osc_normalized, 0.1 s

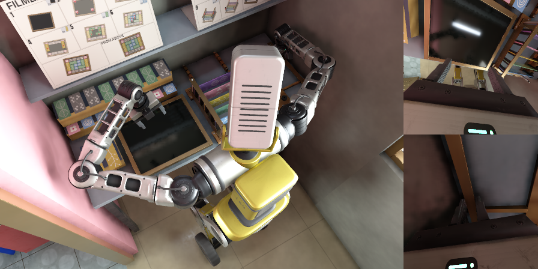R 436 -610 840, -2 -26 -96, 9 96 -26, 21. L 388 149 1048, -2 -21 -98, 0 -98 21, 85. Base. Camera -210 321 2049, 38 -25 -89, -57 -82 -1

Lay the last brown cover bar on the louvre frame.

[-0.005, 0.019, 0.056, 0.000, 0.000, 0.000, 1.00, 0.000, 0.000, 0.000, 0.000, 0.000, 0.000, -0.55, 0.000, 0.000, 0.000]
